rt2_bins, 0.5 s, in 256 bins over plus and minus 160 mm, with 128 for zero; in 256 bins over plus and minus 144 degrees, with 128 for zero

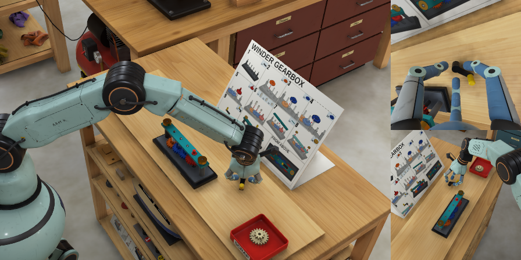R 526 -365 49, 31 24 -92, -73 -57 -39, 34, tips 0 -25 147, 22 13 147, -22 13 146. Base. Camera -289 -1022 1222, 49 53 -69, 75 -66 2

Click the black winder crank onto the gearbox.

0 132 131 117 128 128 128 236 128 136 127 119 123 126 135 124 126 128 128 128
